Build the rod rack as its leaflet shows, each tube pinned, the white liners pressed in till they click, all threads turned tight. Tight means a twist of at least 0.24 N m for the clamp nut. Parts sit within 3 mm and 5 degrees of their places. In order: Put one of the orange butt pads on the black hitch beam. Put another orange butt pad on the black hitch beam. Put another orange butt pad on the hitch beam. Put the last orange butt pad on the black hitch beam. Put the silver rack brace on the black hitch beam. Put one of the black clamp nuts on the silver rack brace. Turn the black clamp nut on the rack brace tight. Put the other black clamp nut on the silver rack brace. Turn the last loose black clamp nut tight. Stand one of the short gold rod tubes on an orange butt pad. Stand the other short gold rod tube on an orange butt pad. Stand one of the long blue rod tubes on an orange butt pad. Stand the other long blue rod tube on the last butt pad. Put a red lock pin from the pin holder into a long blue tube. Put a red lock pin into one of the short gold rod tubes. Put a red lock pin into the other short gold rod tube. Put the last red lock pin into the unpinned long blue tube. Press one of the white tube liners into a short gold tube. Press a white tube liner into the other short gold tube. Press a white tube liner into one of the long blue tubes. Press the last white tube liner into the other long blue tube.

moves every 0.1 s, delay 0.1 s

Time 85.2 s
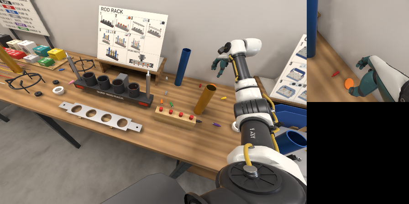C548 R607603410499600500501500600066t515506625i524587625m506588626r490540566l479539559e591578311 E472542

R514529500
R504512498
hold
hold
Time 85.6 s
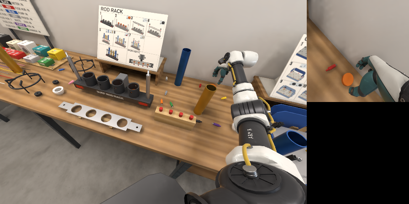C548 R614615410500600500503500600066t515506625i524587625m506588626r490540566l479539559e589580311 E472542

hold
R498517498
R497535499
R497541498
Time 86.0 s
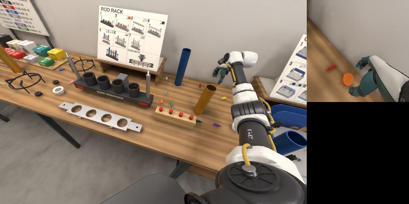C548 R614616411500600500503500600066t515506625i524587625m506588626r490540566l479539559e589581311 E472542

R498529498
R499514497501500500500
hold
hold
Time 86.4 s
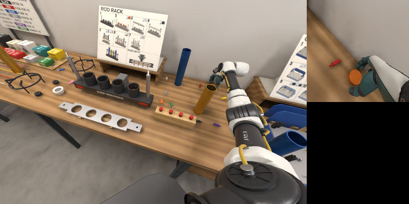C548 R613630411500600500503500600066t515506625i524587625m506588626r490540566l479539559e587585310 E472542

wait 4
R499498497
hold
R499498497
hold
hold
Rt500503500i500495500m500495500
hold
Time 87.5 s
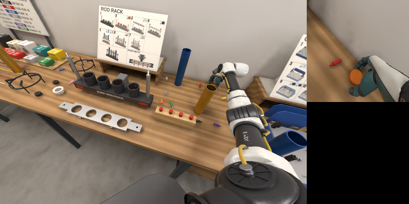C548 R613630411500600500503500600066t515506625i524587625m506588626r490540566l479539559e587585310 E472542

Ri500495500m500495500
Rt500503500i500495500m500495500
Ri500495500m500495500
Rt500503500i500495500m500495500
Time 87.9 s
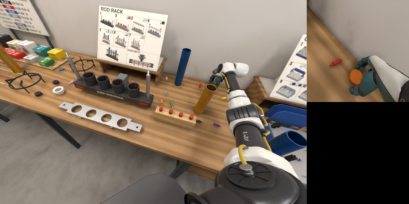C548 R613630411500600500503500600058t515509625i524582625m506582626r490540566l479539559e588585310 E472542

Rt500503500i500495500m500494500
Rt500504500i500495500m500494500
Rt500504500i500495500m500494500
Rt500504500i500495500m500494500
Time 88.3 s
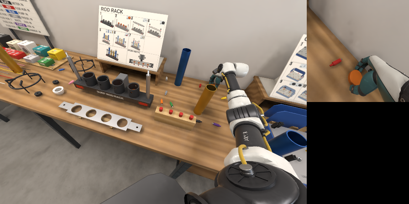C548 R613630411500600500503500600049t515512625i524576625m506576626r490540566l479539559e588585310 E472542

Rt499500500i500495500m500499500
Rt500502499i500499500m500498499
Rt500508499i499498499m500497498r500500499l500500499
Rt501513498i499497499m500494498r500500497l500500497
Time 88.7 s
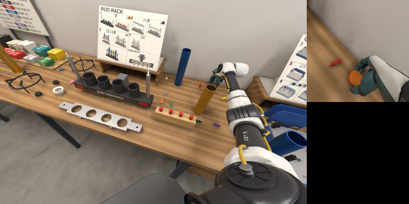C548 R613630411500600500503500600046t515512625i524572626m506573626r490540566l479539559e587585310 E472542

R499489498t501513499i499495499
R499474498t501513498i500494499m500493498r500500497
R499458497500501500500t500513499r500500497l501501498
R497450496500503500500l501501498
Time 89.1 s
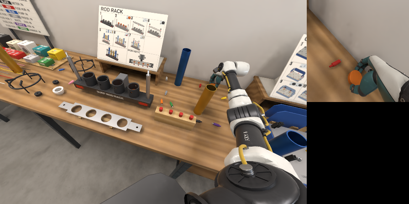C548 R613627411500600500503500600043t516514624i524572625m506573625r490540563l479540556e588584310 E472542

R492447495500505500500i499494499r500500497l501501498
R483448493500507500500r500500497l500500498
R474452489500508500500
R465457486500509500500r500501497l500500498
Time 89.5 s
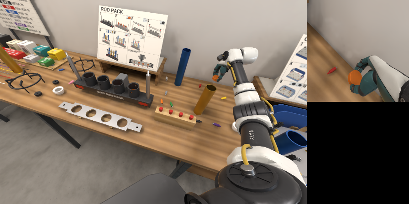C548 R610608410500600500509500600043t515514625i524572625m506573625r490540560l479541554e591580309 E472542

R460461485500509500500
R456464485500509501500
R455466484500508501500r500501499l500501499
R454467484499508501500
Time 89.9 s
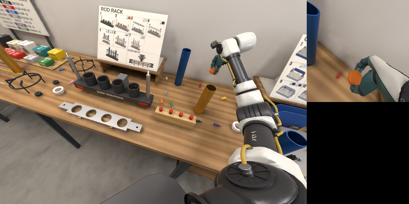C548 R596593405500600501521499598043t515514625i524572625m506573625r490541557l479541552e593580308 E472542

R462474486499507500500
R478485492t501513498r499501499
hold
hold
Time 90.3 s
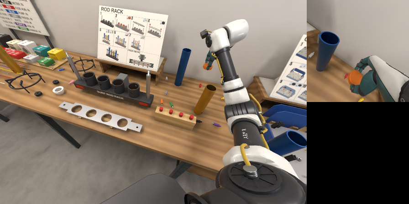C548 R582584401500600501530499595043t515514625i524572625m506573625r490542556l478542551e585584313 E472542

hold
hold
hold
R499498499
